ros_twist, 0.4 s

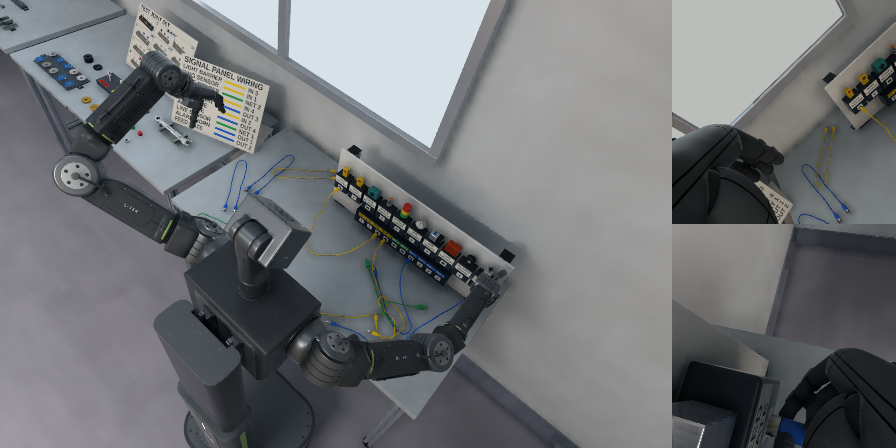R 699 -360 146, 57 55 -61, -8 -70 -71, 2, tips 11 29 90, 15 50 92, 5 38 52, -9 36 47, -18 36 43. L 288 443 588, 0 0 -100, -100 0 0, 81, tips 13 10 103, 18 -89 104, 3 -90 105, -11 -90 102, -24 -88 86. Base. Camera -249 -359 1390, 52 32 -79, 66 -74 13

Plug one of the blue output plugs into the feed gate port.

right_twist: {linear: {x: -0.007, y: -0.005, z: -0.004}, angular: {x: 0.00, y: 0.01, z: -0.01}}
right_gripper: {position: 0.006}
right_thumb: {thumb_x: -0.010, thumb_y: -0.033, thumb_z: 0.010}
right_index: {index_x: -0.008, index_y: 0.040, index_z: 0.021}
right_middle: {middle_x: 0.000, middle_y: 0.000, middle_z: 0.000}
right_ring: {ring_x: 0.000, ring_y: 0.000, ring_z: 0.000}
right_little: {little_x: 0.000, little_y: 0.000, little_z: 0.000}
left_twist: {linear: {x: 0.002, y: 0.000, z: 0.000}, angular: {x: 0.00, y: 0.00, z: 0.00}}
left_gripper: {position: 0.081}
left_thumb: {thumb_x: 0.000, thumb_y: 0.000, thumb_z: 0.000}
left_index: {index_x: 0.000, index_y: 0.000, index_z: 0.000}
left_middle: {middle_x: 0.000, middle_y: 0.000, middle_z: 0.000}
left_ring: {ring_x: 0.000, ring_y: 0.000, ring_z: 0.000}
left_little: {little_x: 0.000, little_y: 0.000, little_z: 0.000}
cmd_vel: {linear: {x: 0.000, y: 0.000}, angular: {z: 0.000}}
